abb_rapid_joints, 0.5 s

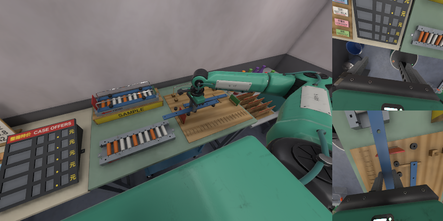R joints 80 69 -90 119 -98 84 -39, 480 -347 964, -1 0 -100, 100 -1 -1, 27. L joints 19 104 -1 132 112 -95 41, 352 412 1173, 0 0 -100, 0 -100 0, 110. Torso joints 689. Base. Head -22 50. Camera 125 -29 1476, 59 -24 -77, -37 -93 0
T_ROB_R: MoveAbsJ [79.6,68.9,-90.0,118.9,-97.9,83.8,-38.8], vmax, fine, tool0;
T_ROB_R: g_MoveTo 27.0;
T_ROB_L: MoveAbsJ [19.0,103.8,-0.9,132.2,112.2,-94.5,40.7], vmax, fine, tool0;
T_ROB_L: g_MoveTo 110.0;
Set_torso [689.1];
Set_base [0.0,0.0,0.0];
Set_head [-22.0,49.9];

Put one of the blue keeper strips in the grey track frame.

T_ROB_R: MoveAbsJ [80.2,56.2,-91.0,120.1,-99.6,84.7,-25.3], vmax, fine, tool0;
T_ROB_R: g_MoveTo 17.8;
T_ROB_L: MoveAbsJ [19.3,103.7,-1.1,132.3,112.2,-94.6,40.8], vmax, fine, tool0;
Set_base [0.0,0.1,0.0];
Set_head [-21.9,49.9];
